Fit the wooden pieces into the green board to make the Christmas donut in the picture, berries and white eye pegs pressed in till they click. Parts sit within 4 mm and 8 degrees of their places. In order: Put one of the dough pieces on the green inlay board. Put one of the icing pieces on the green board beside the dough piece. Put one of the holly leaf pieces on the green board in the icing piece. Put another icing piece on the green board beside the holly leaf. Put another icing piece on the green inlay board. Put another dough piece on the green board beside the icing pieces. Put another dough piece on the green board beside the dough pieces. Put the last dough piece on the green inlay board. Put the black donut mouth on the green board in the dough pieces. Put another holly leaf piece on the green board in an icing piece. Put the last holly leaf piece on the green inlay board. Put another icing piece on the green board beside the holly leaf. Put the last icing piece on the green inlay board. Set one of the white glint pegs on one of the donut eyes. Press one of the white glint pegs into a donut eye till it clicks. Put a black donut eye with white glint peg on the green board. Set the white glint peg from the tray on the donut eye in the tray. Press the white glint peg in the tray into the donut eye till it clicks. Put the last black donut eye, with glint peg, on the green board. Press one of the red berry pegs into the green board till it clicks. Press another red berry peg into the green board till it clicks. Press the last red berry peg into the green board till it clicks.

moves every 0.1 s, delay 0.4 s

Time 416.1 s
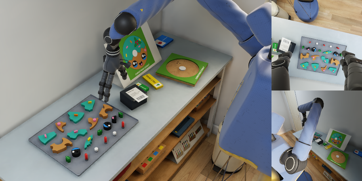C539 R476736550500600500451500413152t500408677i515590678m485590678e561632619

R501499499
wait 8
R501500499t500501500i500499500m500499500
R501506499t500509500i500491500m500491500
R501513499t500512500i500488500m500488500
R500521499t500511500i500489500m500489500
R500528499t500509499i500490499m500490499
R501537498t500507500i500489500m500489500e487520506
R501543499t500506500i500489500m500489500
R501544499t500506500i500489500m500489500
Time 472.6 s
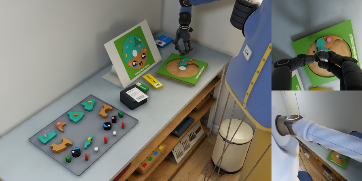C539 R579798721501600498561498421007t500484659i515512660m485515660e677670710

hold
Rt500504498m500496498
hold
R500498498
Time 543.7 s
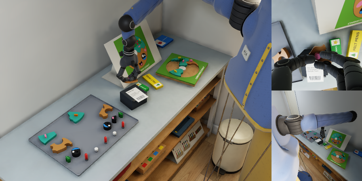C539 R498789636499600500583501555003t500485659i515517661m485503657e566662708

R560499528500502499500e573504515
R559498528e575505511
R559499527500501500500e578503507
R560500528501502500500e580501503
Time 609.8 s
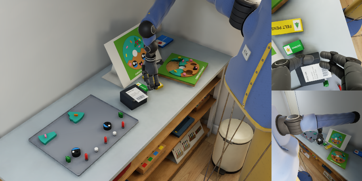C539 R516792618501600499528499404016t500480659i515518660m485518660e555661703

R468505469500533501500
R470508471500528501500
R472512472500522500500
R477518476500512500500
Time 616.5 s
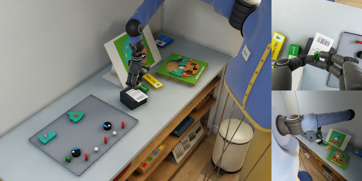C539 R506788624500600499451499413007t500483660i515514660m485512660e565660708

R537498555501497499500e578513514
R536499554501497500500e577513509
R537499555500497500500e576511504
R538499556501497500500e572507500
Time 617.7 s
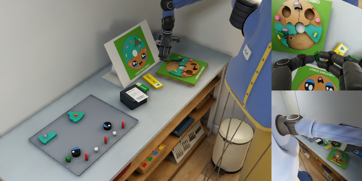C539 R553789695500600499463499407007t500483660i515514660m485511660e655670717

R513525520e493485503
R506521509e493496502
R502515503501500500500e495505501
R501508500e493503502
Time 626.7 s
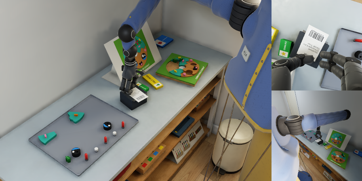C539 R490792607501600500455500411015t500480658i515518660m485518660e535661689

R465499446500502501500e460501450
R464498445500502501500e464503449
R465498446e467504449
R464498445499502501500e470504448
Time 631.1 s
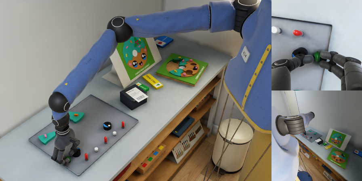C539 R420813507500600500444500417015t500480658i515517660m485517661e484679581

Rt500502498i500498498m500498498
Rt500504496i500497497m500497497
Rt500504497i500497498m500497498
R502497499t500505498i500496499m500496499
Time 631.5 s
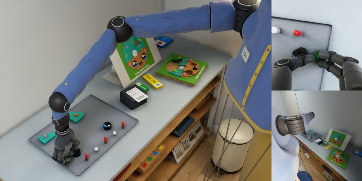C539 R420812506500600500444500417008t500483660i515514661m485513661e484679581

R502493499
R501489499
R501486500t500504498
R501485500t500503498i500497498m500497498
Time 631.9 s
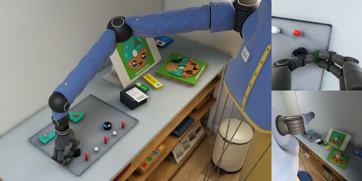C539 R420813506500600500444500417008t500483658i515514660m485513660e484679581

R501486500
R501489500
hold
hold
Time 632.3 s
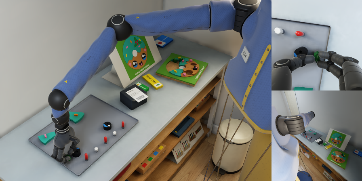C539 R420808506500600499444499417008t500483659i515514661m485513661e484676583

R502499499
hold
hold
R502490500
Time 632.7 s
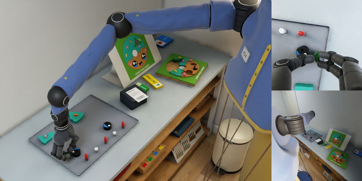C539 R420805507500600500444500417008t500483659i515514660m485512660e484675583

R503482502
R507473508
R513470516500499500500e500481524
R522470528500494500500e501477537
R530474538500489499500t500504497
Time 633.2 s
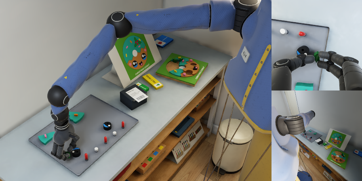C539 R420802507500600500445499417008t500483659i515514660m485512660e484673585

R536481546500484499500t500505497i500497498
R539487551500480499500m500497498
R542492553501480499500i500496498e514487557
R541495554501482499500e517489556
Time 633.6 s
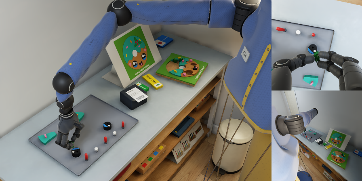C539 R428791518499600499451499413008t500483659i515514660m485512660e485663601

R542498553501483498500e519492555
R542499554501483498500e522495555
R542498554500483498500e525494554
R542500554500483499500e528497553
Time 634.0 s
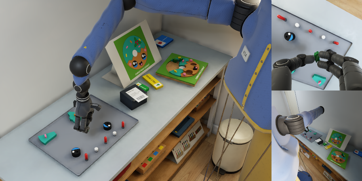C539 R444787539499600500477499403008t500483659i515514660m485512660e491657627

R540498553501483499500e529496550
R542500554501483499500e533499551
R540498553501484499500e536499551
R542499554501484499500e539500550
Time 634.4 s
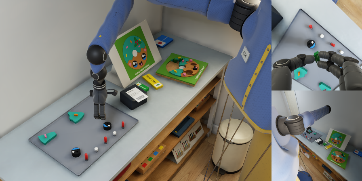C539 R461787562499600499501499400008t500483659i515514660m485512660e502654650

R541498553501484499500e543502550
R541499552500484499500e548503550
R541499553500484499500e551505547
R540498552501484500500
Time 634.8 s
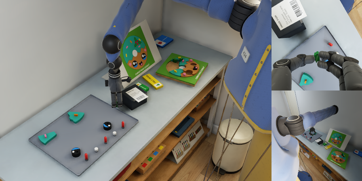C539 R479787585500600500525500403008t500483659i515514660m485512660e517653672

R540498552501484500500
R541499552501484499500
R540499552501484499500
R539499550501484500500
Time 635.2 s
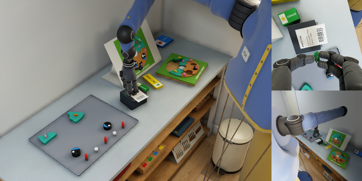C539 R495787607500600500547500412008t500483659i515514660m485512660e539654693

R538498549501485500500
R537498547501485500500
R537499548501485500500
R537499548501485500500e579521516
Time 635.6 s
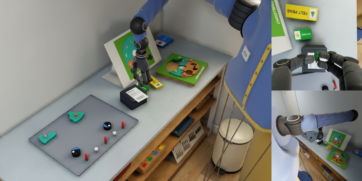C539 R512787629500600501567500425008t500483659i515514660m485512660e569660710

R536499547501486500500e579523511
R536499547501486500500
R538499549501485499500
R539498550501484500500e577513497
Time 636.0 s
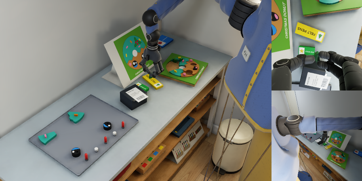C539 R528787650500600501581501442008t500483659i515514660m485512660e601668719

R540499552501484500500e577513493
R541500553501483500500e572511489
R540501553501482500500e565505487
R540504552501480500500e559500486
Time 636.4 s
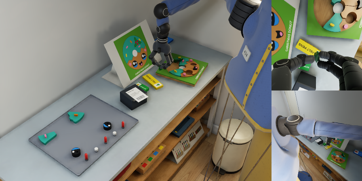C539 R543787670500600501592501461008t500483659i515514660m485512660e634675720

R538509550502480500500e551499486
R533516544502484500500e541502487
R528521537501490500500e527497491
R519525526501495500500e511486498
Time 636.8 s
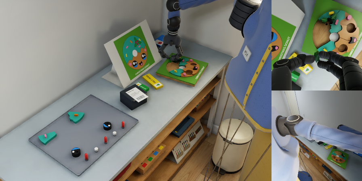C539 R561788693499600500599501487008t500483659i515514660m485512660e663677714

R511524516e499487502
R504519507
R501513501
R500505499
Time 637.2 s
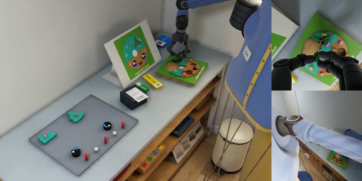C539 R573797709499600501600501504008t500483659i515514660m485512660e675675711

hold
hold
hold
hold
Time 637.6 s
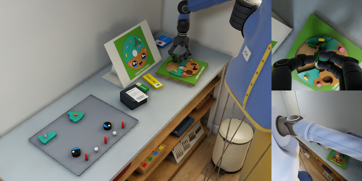C539 R575804711499600502600501504008t500483659i515514660m485512660e674674711

hold
R498499498
R497499498
hold
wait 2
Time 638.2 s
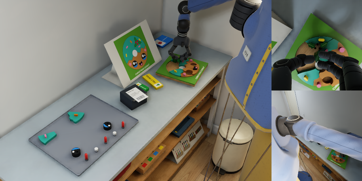C539 R574803711499600502600501504008t500483659i515514660m485512660e674674711

hold
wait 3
R499501499
R499504499500501500500
hold
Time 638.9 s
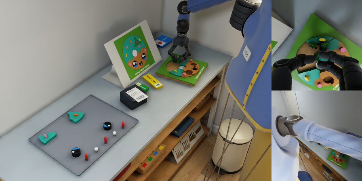C539 R574804711499600502600501504008t500483659i515514660m485512660e674674711

hold
hold
hold
hold
R501499499
